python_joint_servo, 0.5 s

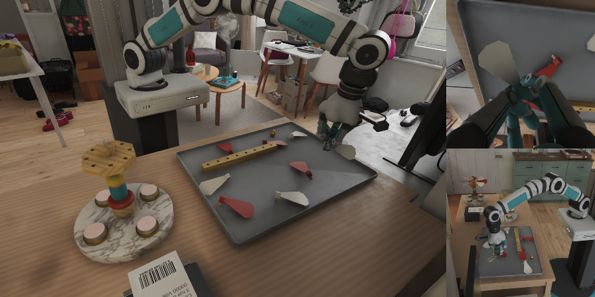R joints -25 50 58 4 78 166, 659 298 86, -12 2 -99, -79 -61 8, 25, tips 0 29 99, 12 -4 148, 5 -15 115, -4 -17 114, -12 -3 147. Torso joints 580. Base. Camera 959 -258 431, -68 47 -56, 55 83 3
arm.servo_j([-0.431, 0.867, 1.017, 0.077, 1.359, 2.904])
arm.gripper.move(0.025)
arm.move_thumb(0.000, 0.029, 0.099)
arm.move_index(0.012, -0.004, 0.148)
arm.move_middle(0.005, -0.015, 0.115)
arm.move_ring(-0.004, -0.017, 0.114)
arm.move_little(-0.012, -0.003, 0.147)
torso.move(0.580)
base.move(0.000, 0.000, 0.000)

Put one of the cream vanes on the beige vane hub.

arm.servo_j([-0.266, 0.609, 1.318, 0.093, 1.291, 2.729])
arm.gripper.move(0.031)
arm.move_thumb(0.000, 0.028, 0.100)
arm.move_index(0.003, -0.003, 0.143)
arm.move_middle(-0.012, -0.017, 0.096)
arm.move_ring(0.013, -0.018, 0.095)
arm.move_little(-0.004, -0.003, 0.143)
